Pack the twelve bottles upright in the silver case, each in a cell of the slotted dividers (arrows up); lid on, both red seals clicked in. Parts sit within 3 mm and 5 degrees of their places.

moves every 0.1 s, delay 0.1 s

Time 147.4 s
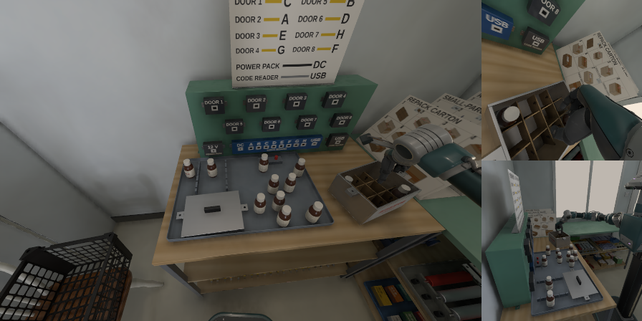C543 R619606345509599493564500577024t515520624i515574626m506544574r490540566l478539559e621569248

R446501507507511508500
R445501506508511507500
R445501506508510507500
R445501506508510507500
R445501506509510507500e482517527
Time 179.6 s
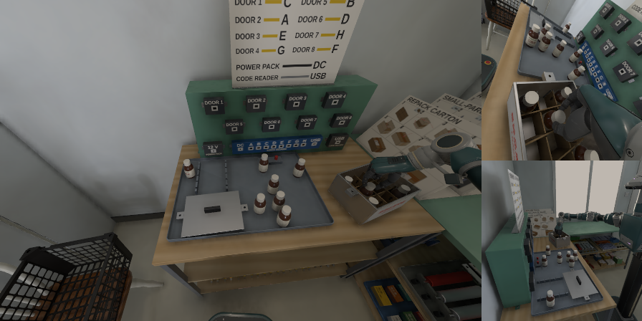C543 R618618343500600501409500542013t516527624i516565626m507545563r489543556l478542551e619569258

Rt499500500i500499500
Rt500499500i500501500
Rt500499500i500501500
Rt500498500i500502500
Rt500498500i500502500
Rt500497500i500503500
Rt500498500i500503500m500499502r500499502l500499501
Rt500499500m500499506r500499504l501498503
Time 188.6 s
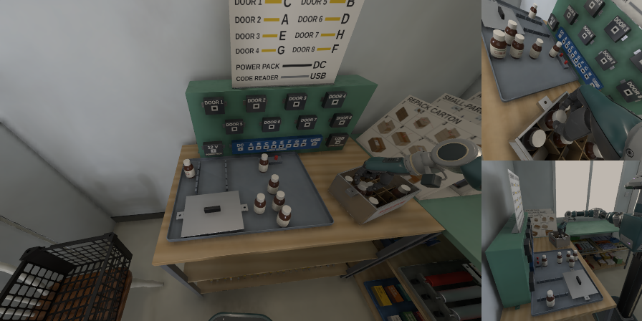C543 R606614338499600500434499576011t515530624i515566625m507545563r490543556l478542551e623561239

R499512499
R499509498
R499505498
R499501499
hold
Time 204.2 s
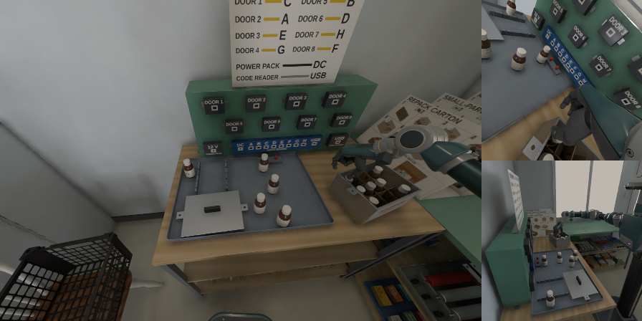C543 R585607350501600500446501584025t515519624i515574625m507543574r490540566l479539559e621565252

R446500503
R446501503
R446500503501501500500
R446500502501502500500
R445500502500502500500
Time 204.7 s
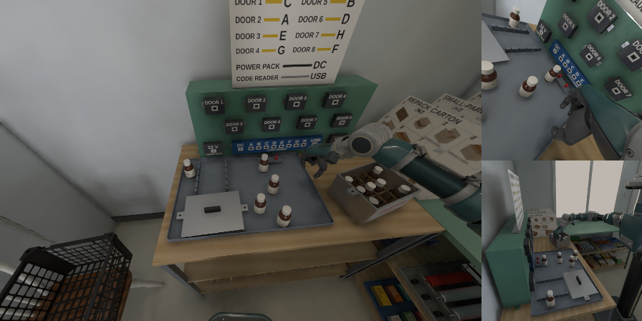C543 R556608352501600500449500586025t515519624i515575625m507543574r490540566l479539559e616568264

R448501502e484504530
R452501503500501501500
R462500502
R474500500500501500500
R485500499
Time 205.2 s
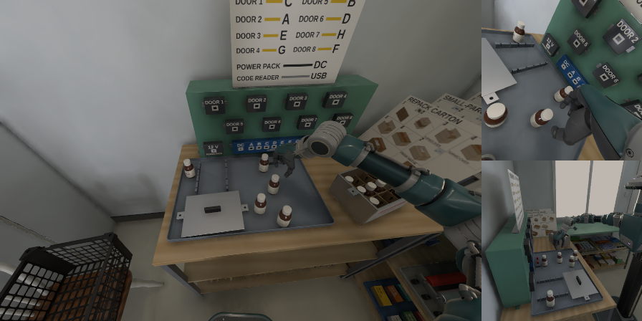C543 R534608353500600500451500587025t515519624i515575625m507543574r490540566l479539559e608571278

R492500499
R496500499
hold
hold
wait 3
R499506499
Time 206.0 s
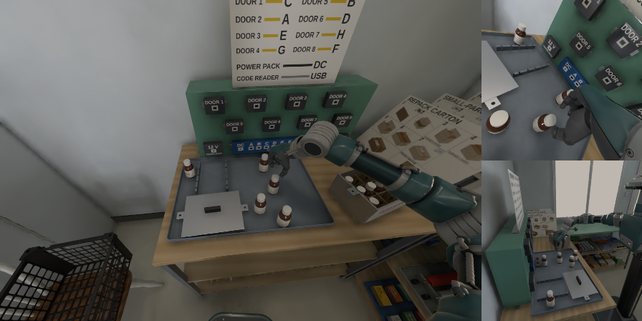C543 R532608353500600500451500587025t515519624i515575625m507543574r490540566l479539559e607571279

R498513499
R498517498
R499517498t500503500i500498500
R500515498501500500500t500505500i500495500
R499513499
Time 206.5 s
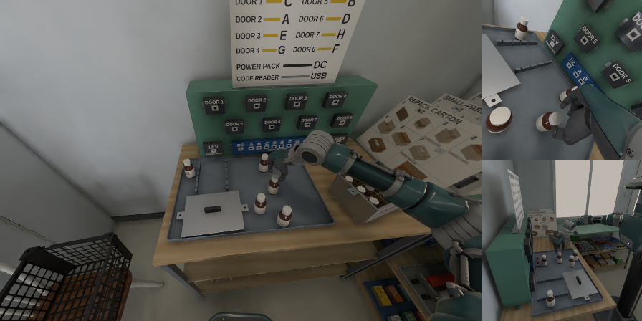C543 R532617353500600500451500587021t515522624i515572625m507543574r490540566l479539559e607575278

R499507499t500504500i500495500
Rt500503500i500495500
Rt500503500i500495500
Rt500503500i500495500
Rt500504500i499500500
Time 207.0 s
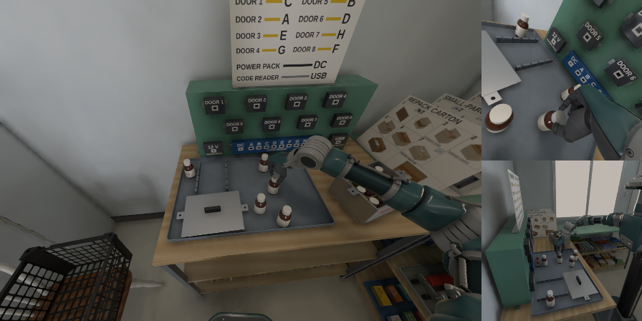C543 R532619353500600500451500587014t515526624i515566626m507543574r490540566l479539559e607575278

Rt500504499i500495498
Rt501511497i502487496m500500498r500500498l500501498
Rt502518494i504479493m500500497r500500497
R499495499t502520494i504480493m500500497l501500497
R498486499i503480493m500500497r500500497l501500498
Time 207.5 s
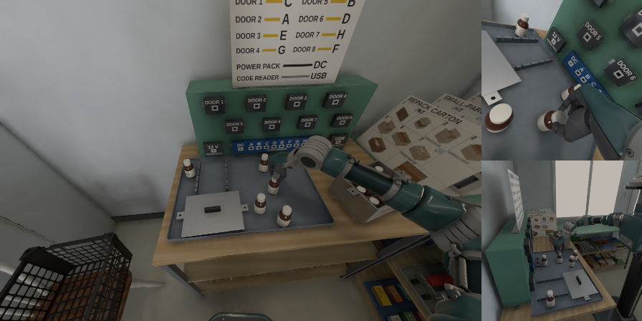C543 R532618353500600500451500587011t515528624i516565625m507544571r490540563l479539557e607575278

R499473499500501500500m500500497r500500497l501500498
R501461500t502520494m500500497l500500498
R508455500500502500500m500500497r500500497l500500498
R519455499500502500500
R530460498500502500500m500500497r499501497l500501498e512479487
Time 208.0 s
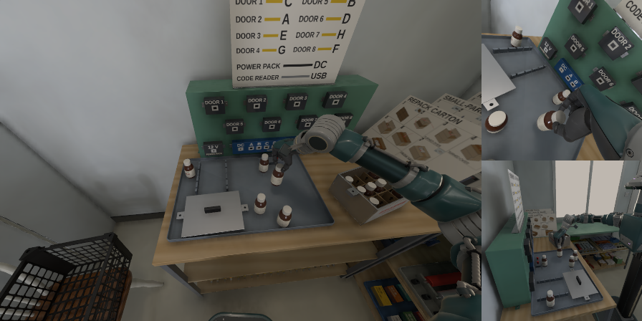C543 R535601353500600500453500588011t515528624i515564625m507544567r491540559l479539554e608570278

R539467499500502500500
R545476498500502500500
R549484498500502500500m500501498r500501499l500501499
R551490498500502500500
R551495499500502500500
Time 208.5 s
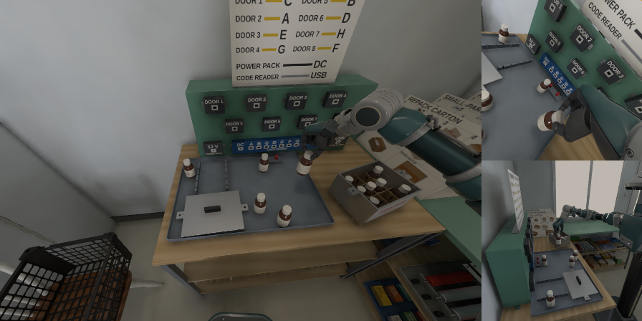C543 R561587352500600500456499590012t515528624i515564625m507545563r490542557l478541552e617562265

R551497499500502500500r500501499l500501499
R551498498500502499500
R551499498500502499500
R551500498e505496485
R552499498500502500500e504495488
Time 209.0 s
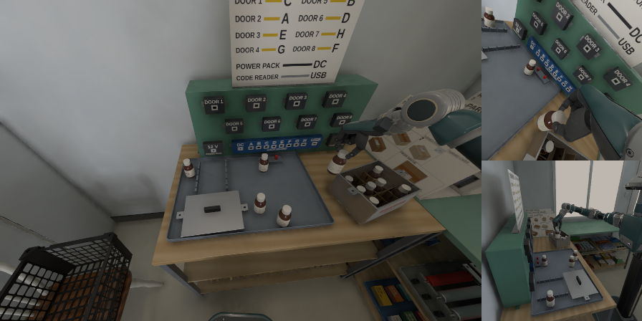C543 R590587352500600500459500591012t515528624i515564625m507545563r490542556l478542551e620561254

R552498498e503496490
R551499498500502499500
R551499498
R551499498500502500500
R551499498
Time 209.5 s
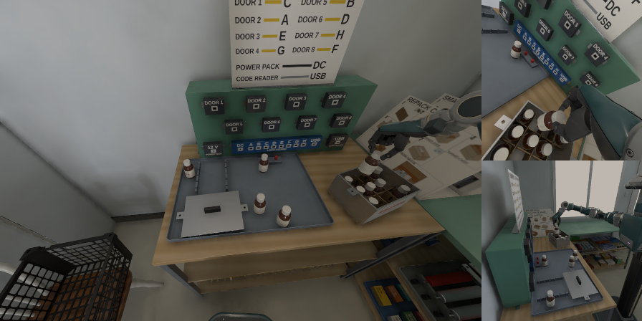C543 R619587352500600500463500593012t515528624i515564625m507545563r490542556l478542551e621560252

R548499498500501499500
R544499498500502499500
R535499498
R523499498
R512499498
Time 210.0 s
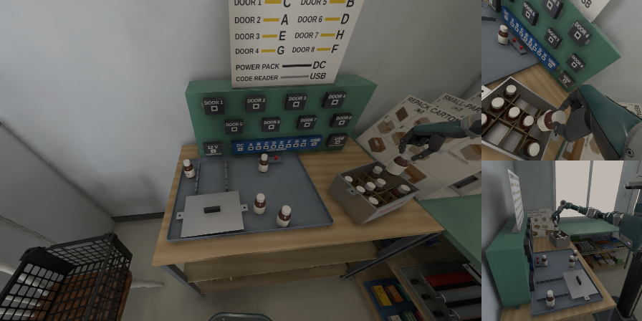C543 R640588352499600500465500594012t515528624i515564625m507545563r490542556l478542551e619560258

R505498498
R501498499
hold
R499499499
hold
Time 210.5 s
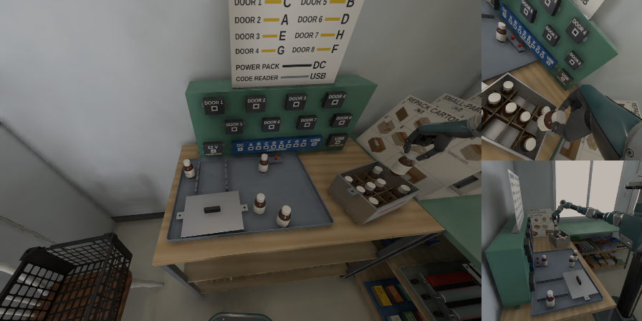C543 R642587352500600500465500594012t515528624i515564625m507545563r490542556l478542551e619560259

hold
hold
hold
hold
R498506499
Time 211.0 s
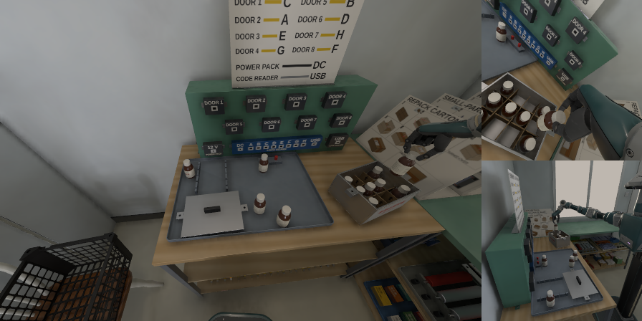C543 R642587352500600500465500594012t515528624i515564625m507545563r490542556l478542551e619560259

R498515499
R498524498
R498528498
R499531498e501505496
R499531499e500506498
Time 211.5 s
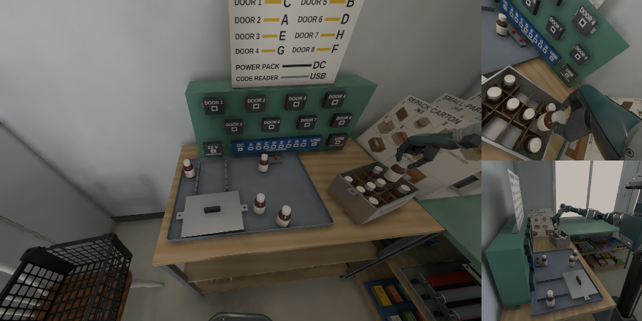C543 R642601352500600500465500594012t515528624i515564625m507545563r490542556l478542551e619563256

R499530499
R498530498
R498523498
R498516499
R498512499
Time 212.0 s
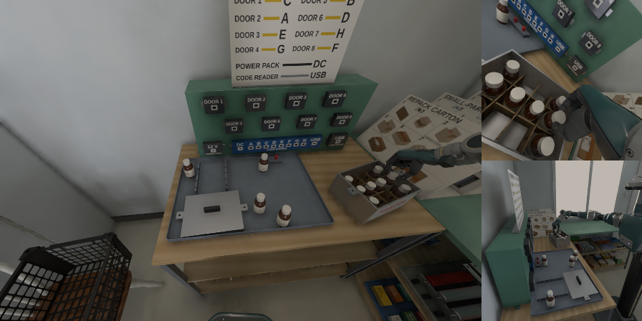C543 R642615352500600500465500594012t515528624i515564625m507545563r490542556l478542551e619566255

R499509499501500499500
R499505498
hold
hold
R499500499
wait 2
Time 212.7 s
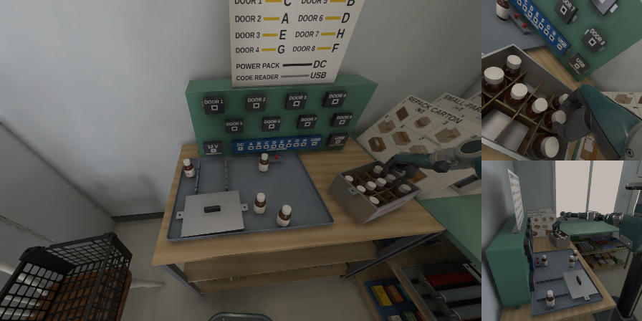C543 R642617352500600501465500594012t515528624i515565625m507545563r490542556l478542551e620567255

Rt501511497i501490497
Rt500499500i500499500
Ri500501500
Rt500498500i500501500
Rt500498500i500502500
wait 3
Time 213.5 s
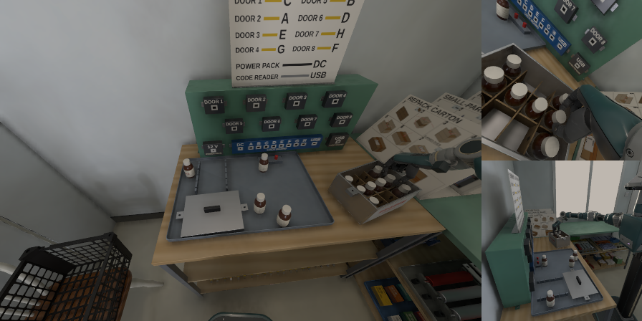C543 R642618352500600501465500594017t515525624i515568625m507545563r490542556l478542551e619567255

R498494499
R498486499
R494478500500501500500m500500501
R486474503i500501500m500499505r500498503l500499501
R473477506t500495500i500506500m500500506r500498506l500498503
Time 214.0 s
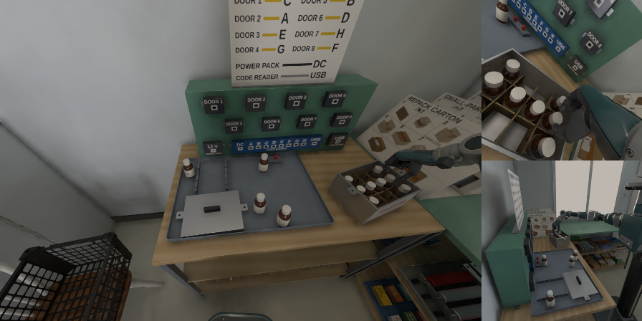C543 R640611352500600500465500594017t515524624i515568625m507545564r490542556l478542551e620565254

R461485510m499500506r500499505l500499505
R452492512500501500500m499500506r500500503l501499503
R448497514r500500502l501498504
R448500514m500499503r500500502e497500509
R448501514r500500502l501499504
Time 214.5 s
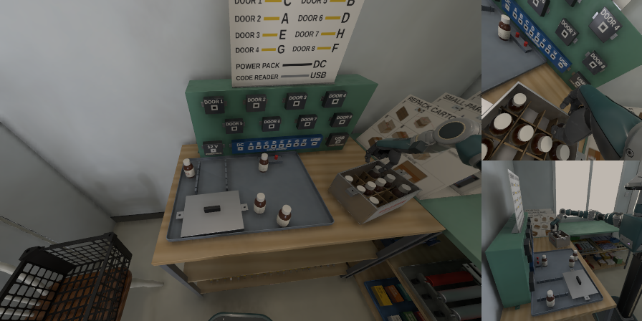C543 R618606359501600500466500594024t515520624i515574625m506544573r490540562l479539557e620565256

R447500513500501500500m500500501r500500502l500500502
R447501513r500500502
R448500513r500500502
R448501513
R448501513500501500500
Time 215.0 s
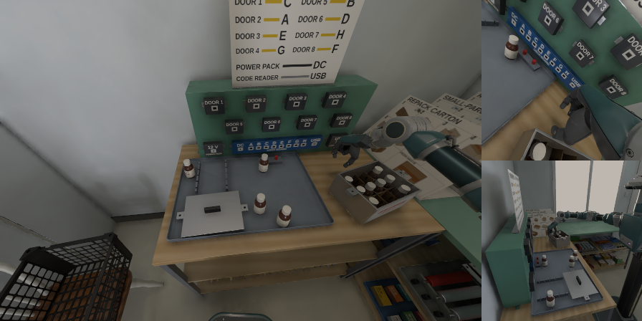C543 R590607366501600500467500594024t515519624i515574625m506543574r490540566l478539559e616568265

R448500514e487502524
R447500514
R447500514501501500500
R448500513
R448500513
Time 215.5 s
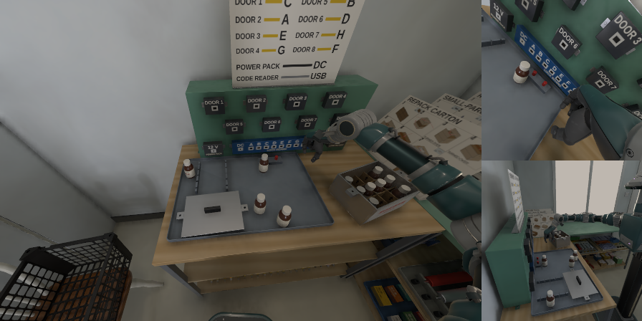C543 R562608374500600500469500595024t515519624i515574625m506543574r490540566l478539559e607570280

R448501513
R448501513500501500500e473501529
R450500513e472499527
R454500512
R463500509
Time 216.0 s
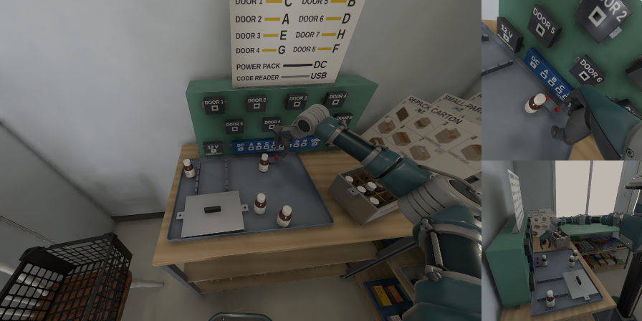C543 R535608382500600500470500595024t515519624i515574625m506543574r490540566l478539559e592571295

R475500505
R485499502
R492499500
hold
R499500499
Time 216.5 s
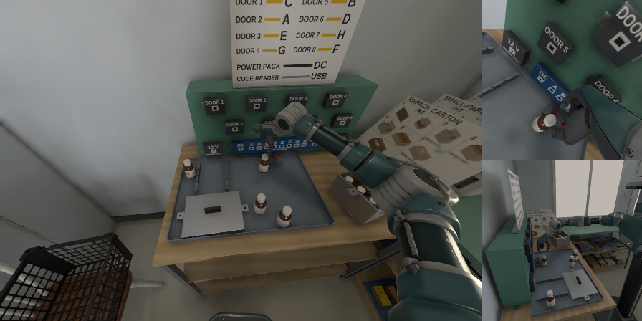C543 R525608384500600500470500595024t515519624i515574625m506543574r490540566l478539559e587571299

hold
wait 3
R499506499
R498513498
R498517498
R499517499t500502500i500498500
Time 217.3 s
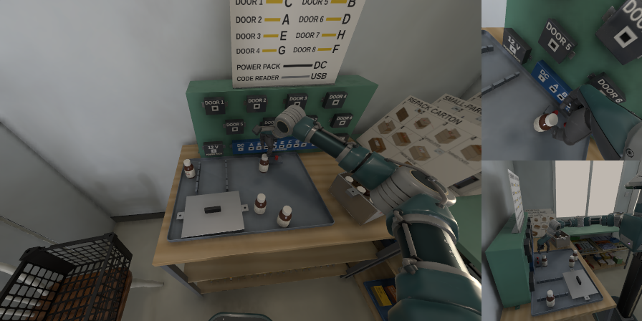C543 R525612384500600500470500595024t515519624i515574625m506543574r490540566l478539559e587574298

R499515499t500504500i500496500
R499511498t500504500i500496500
R499506498t500504500i500496500
R499502499t500503500i500496500
Rt500503500i500496500
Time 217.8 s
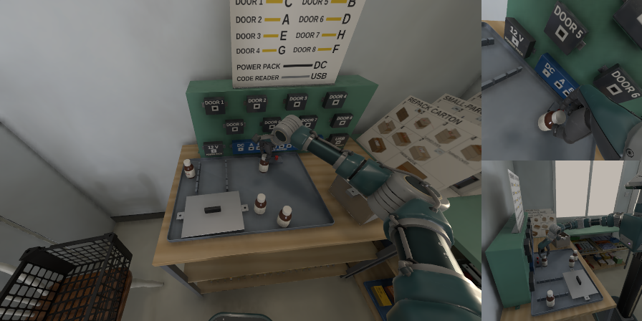C543 R525619384500600500470500595017t515524624i515570625m506543574r490540566l478539559e587576298

Rt500503500i500496500
Rt500503500i500496500
Rt500504500i500495500
Rt500503499i500496499
Rt500508498i501491497m500500498r500500498l501501498
Rt501514496i502486495m500500497r500500497
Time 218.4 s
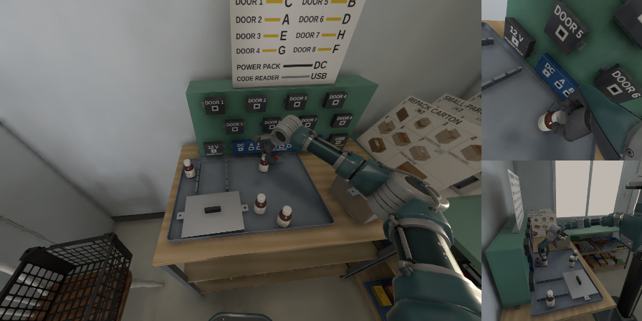C543 R525619384500600500470500595012t515527624i515565625m506543574r490540566l479539559e587576298

Rt501515496i502486496m500500497r500500497l501501497
Rt501516496i502486496m500500497r500500497
Ri502485496m500500497r500500497l500500498
Rt501516495m500500497r500500497l500500498
R500498499500501500500t502517495i503484495m500500497r500500497l500500498
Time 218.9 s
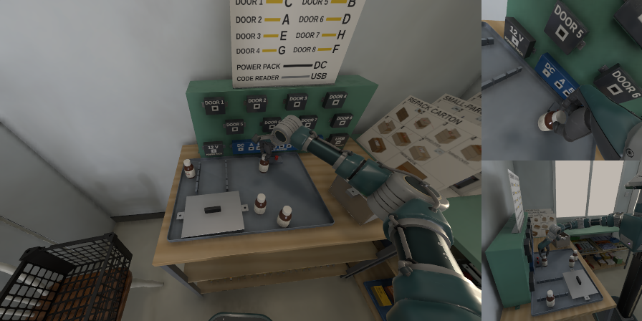C543 R525619384500600500470500595011t515528624i515565625m506544568r490540561l479540555e587576298

R500492499500502500500i503483494m500500497l500501498
R499483499500504500500t502517495m500500497r500501497l500501498
R499472499500507500500t502518495m500500497l500501498e499484505
R501464498500510500500t503519494i502482494m500501498
R508458496500513500500t503520493i502481493m500501498r499501499l500501499
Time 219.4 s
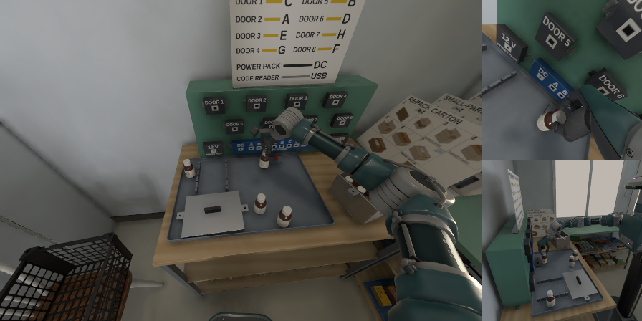C543 R525608384500600500480500598011t515528624i516564625m506544564r490541557l478541552e587570299

R517457493500516499500
R527461490500517499500r499501499
R534469487500517500500t502520494r500501499
R541477485500517500500
R546484484500517499500
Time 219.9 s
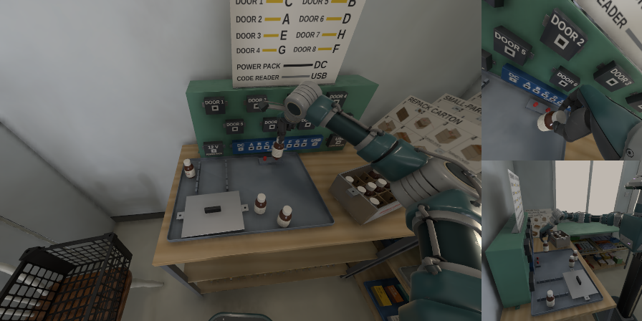C543 R539591379499600501508499600011t515529624i516564625m506545563r490542556l478542551e592563296

R548490483499516499500e523494479
R548493482499515500500e524495476
R548496482500514500500e523497475
R549499483500514499500e521499475
R549499483500514499500e519499475
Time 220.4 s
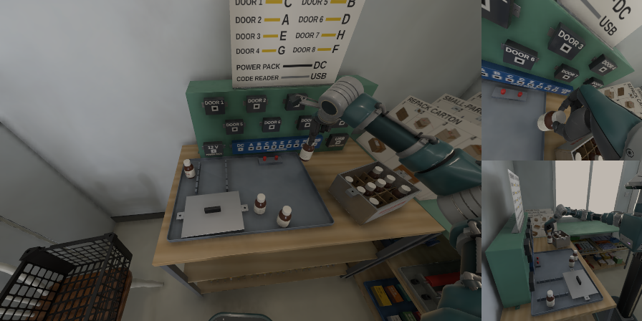C543 R569587370500600500539500592011t515528624i516564625m506545563r490543556l478542551e607561281

R549499482500514500500e517499476
R549499482499514500500e516500475
R549499482499514499500e514499476
R548499482500513499500e513498476
R547499483500513500500e512499476
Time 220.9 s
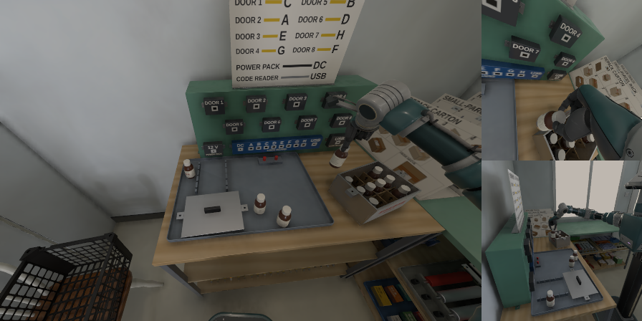C543 R596587361500600500561500579011t515528624i516564625m506545563r490543556l478542551e615560267

R542499485500512500500e509498481
R534499488500510499500
R523499491500507499500
R514499494500504499500
R506499496500502500500
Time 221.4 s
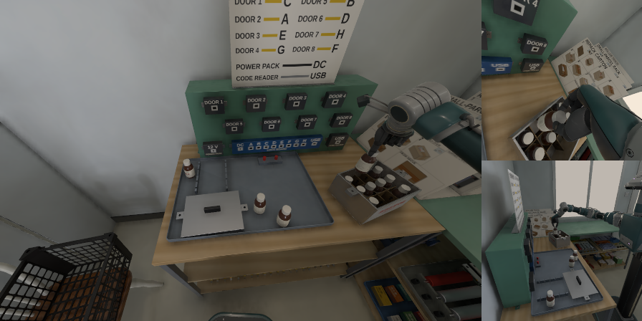C543 R613587355500600500573500568011t515528624i516564625m506545563r490543556l478542551e618559260

R502499498500501500500
hold
hold
hold
hold
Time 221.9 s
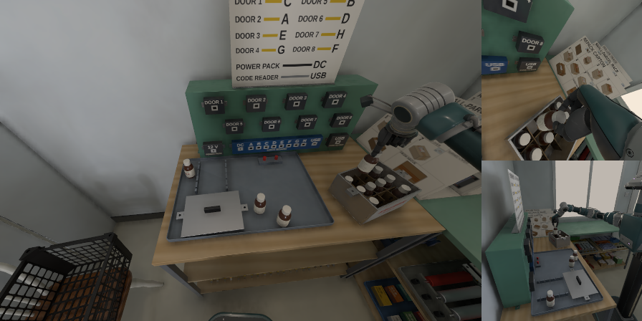C543 R614587355500600500574500567011t515528624i516564625m506545563r490543556l478542551e619559260

hold
hold
hold
R499506499
R499515499499500499500
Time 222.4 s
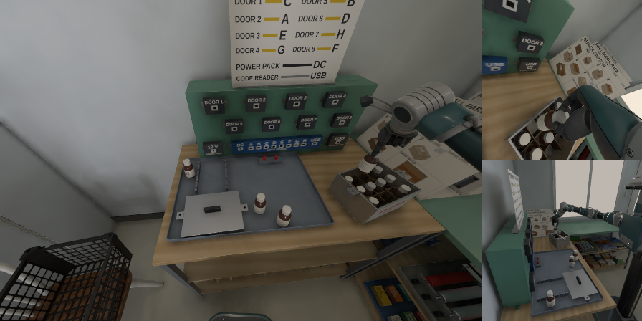C543 R613587355500600500574500567011t515528624i516564625m506545563r490543556l478542551e619559260

R499523498
R499528499
R499531499
R499532498
R499532498
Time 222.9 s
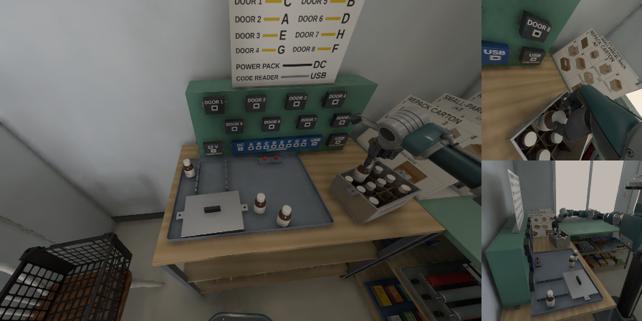C543 R613604355501600499574500567011t515528624i516564625m506545563r490543556l478542551e619563258

R499530499
R499524499
R499516499
R499511499
R499509498
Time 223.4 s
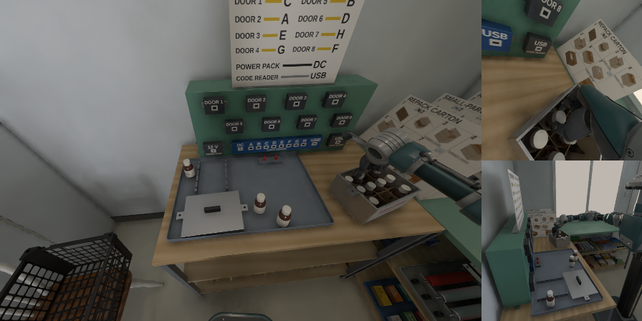C543 R614617355501600499574500567011t515528624i516564625m506545563r490543556l478542551e619567258

R499505499
hold
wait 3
R499499499
R498497499
hold
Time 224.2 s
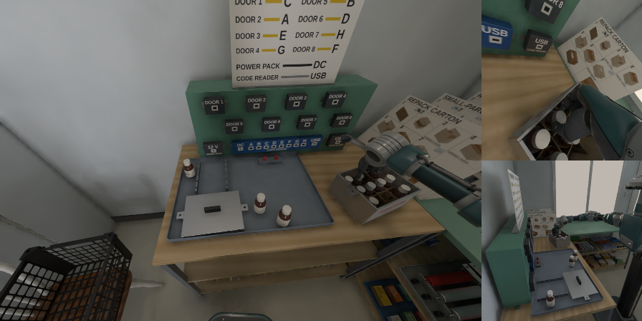C543 R614617355500600499574500567011t515528624i516564625m506545563r490543556l478542551e619567258

R497498499
R497499499
R498501499
hold
hold
hold
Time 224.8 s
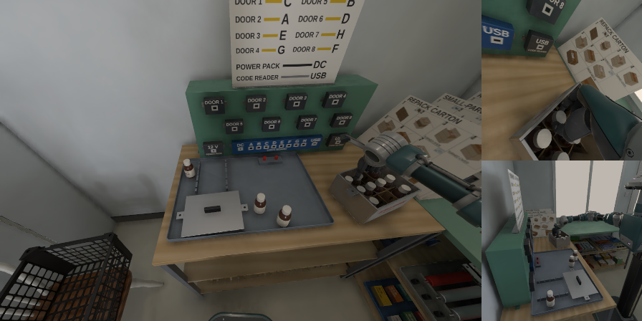C543 R613618355500600499574500567011t515528624i516564625m506545563r490543556l478542551e619567258

R499501499
hold
hold
R499499499
hold
hold
hold
R499499499
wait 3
Rt502515496i502487496
Rt500504499i500496499
Rt500499500i500501500
Rt500499500i500501500
Rt500498500i500501500
Rt500498500i500502500
Rt500498500
hold
Ri500501500m500499505r500500503l501498502
Rm500498507r500499504l500499503
R499497499i500501500m500498507r500498507l500498505
